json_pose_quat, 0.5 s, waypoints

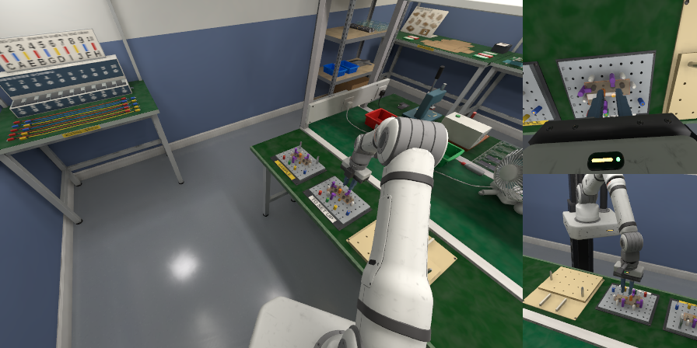R 705 2 843, -1 0 -100, -65 -76 1, 21. Base. Camera 1 175 1551, 66 22 -72, 31 -95 0
{"arm": {"position": [0.705, 0.002, 0.843], "rotation": [0.003, 0.937, -0.349, -0.002], "gripper": 0.021}, "base": [0.000, 0.000, 0.000]}

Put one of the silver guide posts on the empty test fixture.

{"arm": {"position": [0.599, -0.161, 0.839], "rotation": [0.002, 0.937, -0.349, -0.002]}}
